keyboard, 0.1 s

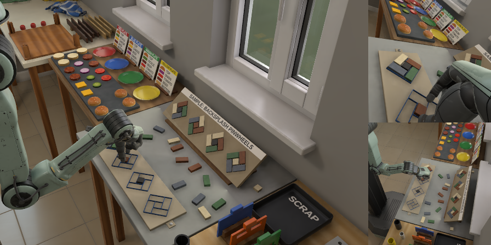R -199 883 994, -9 100 0, 23 2 97, 14, tips 19 33 148, 20 80 150, 8 52 89, -13 49 79. Base. Camera 930, 1 60 80, 100 -1 0

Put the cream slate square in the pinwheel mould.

> d15 r3 s11 e1
